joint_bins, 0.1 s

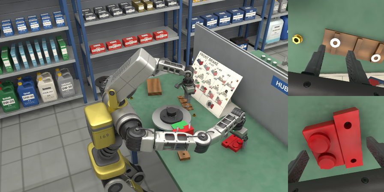R joints 80 24 -76 47 76 -83 5, 628 -233 29, 13 4 -99, -28 96 0, 109. L joints 102 26 -112 67 -73 79 27, 558 179 73, 0 0 -100, 18 98 0, 40. Torso joints 377. Base. Camera -223 -1075 1149, 29 76 -58, 92 -39 -5

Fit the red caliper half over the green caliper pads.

127 127 128 127 127 129 128 253 128 128 128 128 128 128 128 92 128 128 128 128
